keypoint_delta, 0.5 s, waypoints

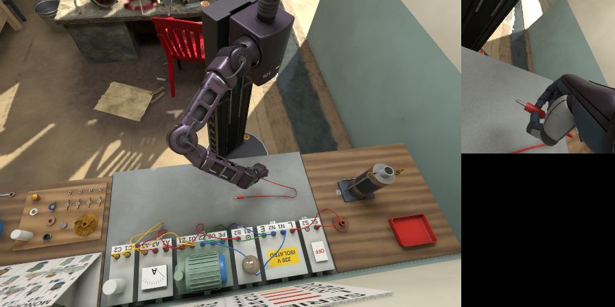R 153 934 364, 20 98 -9, 54 -3 84, 1, tips 15 27 90, 16 45 92, 5 38 53, -9 35 47, -18 35 43. Base. Camera 1026, 3 89 46, 100 -3 0

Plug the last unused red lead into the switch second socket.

R588497422566441413567442400t503522484i507475475m500500501r500500500l500500500
